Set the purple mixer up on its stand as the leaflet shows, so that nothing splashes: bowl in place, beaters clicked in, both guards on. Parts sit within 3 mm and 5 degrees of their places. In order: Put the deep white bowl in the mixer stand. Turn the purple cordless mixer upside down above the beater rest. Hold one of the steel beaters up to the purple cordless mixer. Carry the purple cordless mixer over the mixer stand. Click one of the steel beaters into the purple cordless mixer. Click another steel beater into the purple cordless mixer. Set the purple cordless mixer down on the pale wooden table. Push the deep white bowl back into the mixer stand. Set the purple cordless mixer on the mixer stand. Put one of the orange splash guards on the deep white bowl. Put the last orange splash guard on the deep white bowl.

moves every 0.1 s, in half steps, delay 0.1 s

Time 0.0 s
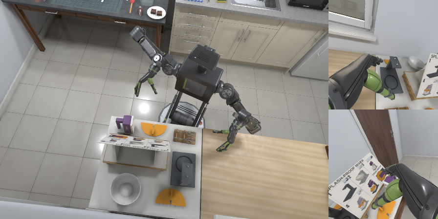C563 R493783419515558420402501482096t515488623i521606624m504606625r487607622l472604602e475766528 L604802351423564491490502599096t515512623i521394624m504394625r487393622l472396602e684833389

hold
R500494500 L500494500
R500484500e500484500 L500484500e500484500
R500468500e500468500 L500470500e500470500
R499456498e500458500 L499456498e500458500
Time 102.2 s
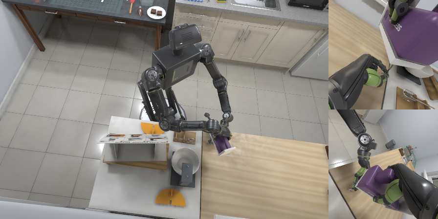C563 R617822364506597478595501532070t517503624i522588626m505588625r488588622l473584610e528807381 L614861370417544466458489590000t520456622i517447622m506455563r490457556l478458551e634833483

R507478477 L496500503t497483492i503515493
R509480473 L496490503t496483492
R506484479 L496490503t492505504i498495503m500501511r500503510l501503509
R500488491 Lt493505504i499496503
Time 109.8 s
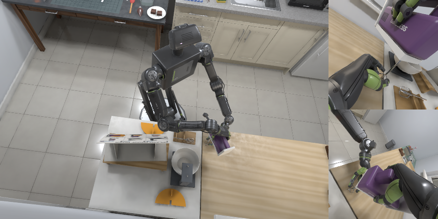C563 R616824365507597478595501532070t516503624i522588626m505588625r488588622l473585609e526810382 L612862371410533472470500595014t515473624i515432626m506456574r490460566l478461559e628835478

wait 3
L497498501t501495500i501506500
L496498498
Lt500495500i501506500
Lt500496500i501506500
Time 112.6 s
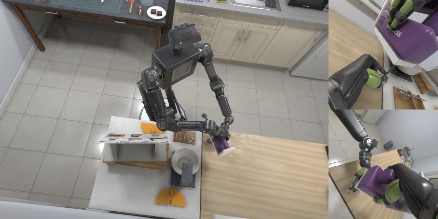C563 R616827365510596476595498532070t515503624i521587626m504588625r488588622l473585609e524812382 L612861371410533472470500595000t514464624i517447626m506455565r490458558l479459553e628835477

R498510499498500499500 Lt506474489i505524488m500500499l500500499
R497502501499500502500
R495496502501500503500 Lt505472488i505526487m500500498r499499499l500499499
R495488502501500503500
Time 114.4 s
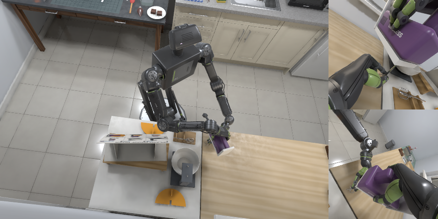C563 R615825365507597477595500532070t517504624i521588626m505588626r488588622l473585609e525810382 L612860370410533472470500595000t516464624i517446626m506455563r490457556l478458551e628835478

L498506504t500509500i499489499m500501503r500501502l500501501
Lt498512499i498486498m500501506r500500504l501503503
L501500503t498511499i497487498m500501504r500501504l500501504
L505496503t499502500i498495500m500502505r500503504l501501503
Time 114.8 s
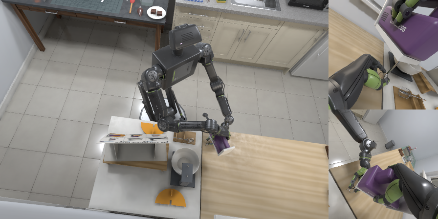C563 R615824365507597477595500532070t516504624i521588626m505588626r488588622l473585609e526810382 L612861371410533472470499596014t515474624i516434625m506456567r490458559l478460553e628835478

L517494506i500500501m500502504r500502504l500499504
Rt499552488 L529494514501500498500t500496501m500500505r500502504l501501505
L534498526500502491500i500502500m500499504r500500502
R497492501 L529500539500504482500m500498503r500500502
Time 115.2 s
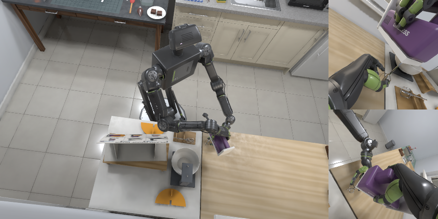C563 R615824365507597478595500532070t516504624i521588626m505588626r488588622l473585609e525810382 L617861373410534472470499596015t515474624i515431625m507458572r490460564l478461558e630834479

R495484497 L512510560503506468500r500500502e538496557
R493474487 L489518575504510453500r500500502
R487464469 L469520576503514441500
R479458447500498500500 L454516569503516436500
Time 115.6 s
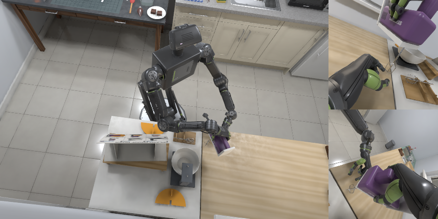C563 R615822363507597478595500532070t516504624i521588626m505588626r488588622l473585609e525807380 L618865386422559479477505597015t515474625i515432625m507456574r490460566l479461559e639833494

R474460431 L444508553505516436500
R474466427499498502500 L437500536505514436500
R478474442 L428488513504514435500
R484482465 L420478495504514435500
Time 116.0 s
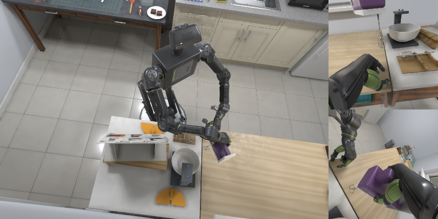C563 R610815348506597479594501533070t515504624i521588626m505588626r488588622l473585609e525799377 L607868396456589489492508599015t515474625i515432625m507456574r490460566l479461559e642830497

R491488487 L409470477503514436500
L404464463503512441500
R498494504 L404462454501510449500
L409466450502510456500
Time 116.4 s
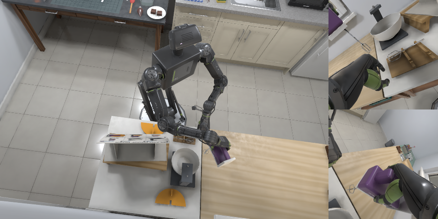C563 R609814345506597479594501533070t515504624i521588626m505588626r488589622l473585609e525798376 L589862390498600495505506600015t515474625i515432625m507456574r490460566l479461559e631831474

L411472449503508463500
L419478453502506470500
L437492464500506478500e446466433
L461506476498504486500e474466453
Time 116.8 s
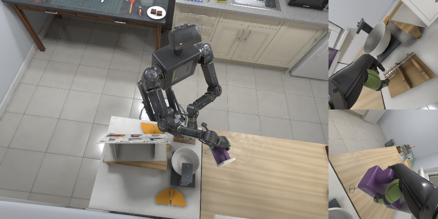C563 R608814345506597478594501533070t515504624i521588626m505588626r488589622l473585609e525798376 L571858379523597496512501599015t515474625i515432625m507456574r490460566l479461559e616825455

L483514489499502493500e495476475
R502494505500498500500 L498516499e503488490
Le505494498
R500492504498500499500
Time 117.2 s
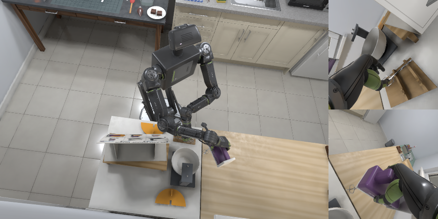C563 R609814345506598479594501534070t515504624i521588626m505588626r488589622l473585609e525798376 L568861376527596496513500599015t515474625i515432625m507456574r490460566l479461559e615822452

hold
hold
hold
L501498503
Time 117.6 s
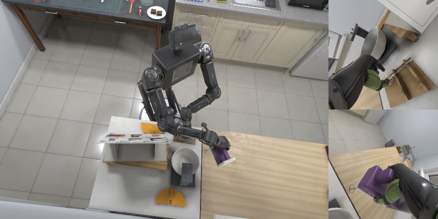C563 R608814345506598479594501534070t515504624i521588626m505588626r488589622l473585609e525798376 L568861376527596496514500599015t515474625i515432625m507456574r490460566l479461559e615822452

R502494505 L503498504
R504494506
L503498504
hold
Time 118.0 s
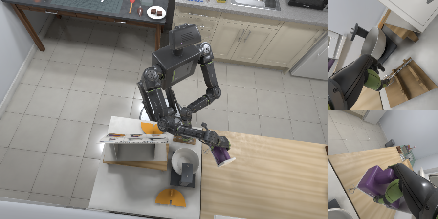C563 R609814345506598479594501534070t515504624i521588626m505588626r488589622l473585609e526798376 L569861376527596496514500599015t515474625i515432625m507456574r490460566l479461559e616822452

hold
hold
L500504504
L500512504e506494496
L501522503497498501500e513488496
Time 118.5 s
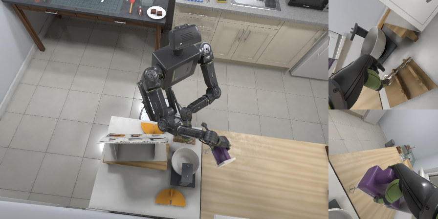C563 R609814345506598479594501534070t515504624i521588626m505588626r488589622l473585609e526798376 L569862376527596496514500599015t515474625i515432625m507456574r490460566l479461559e616822452

L504526502e513488496
L504530504497500501500e508496502
L505526503497500501500
L504518502
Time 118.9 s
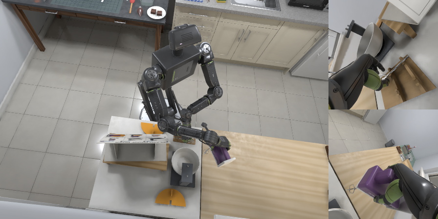C563 R609814345506598479594501534070t515504624i521588626m505588626r488589622l473585609e526798376 L569869376527596494513502599015t515474625i515432625m507456574r490460566l479461559e618821452

L503510504
hold
L501500503
L501498503
